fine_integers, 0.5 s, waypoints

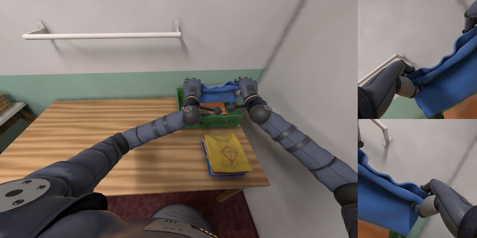R 706 -132 271, 79 20 -58, 57 14 81, 8, tips 16 36 123, 21 59 125, 4 59 124, -13 56 122, -28 56 109. L 650 63 271, 80 11 -58, -58 -9 -81, 9, tips 15 -35 124, 22 -59 126, 4 -59 125, -13 -54 122, -28 -90 109. Base. Head 14 48. Camera 127 18 616, 65 16 -74, 24 -97 0
70640,-13214,27136,14732,18808,9693,824,1639,3550,12312,2101,5891,12472,417,5858,12435,-1284,5555,12173,-2791,5644,10930,64994,6329,27050,-17496,15148,-7816,891,1458,-3502,12383,2163,-5899,12552,388,-5885,12490,-1250,-5427,12200,-2789,-8983,10903,0,0,0,2428,8387

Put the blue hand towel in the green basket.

84844,-8980,22632,15119,19582,8962,0,1643,4539,12016,2071,5324,12287,426,5636,12355,-1283,5452,12172,-2788,5640,10932,78872,10400,22566,-18337,15389,-7008,6,1607,-4602,11987,2097,-5207,12329,403,-5563,12365,-1252,-5380,12111,-2706,-9035,10892,2,0,-1,2403,8388
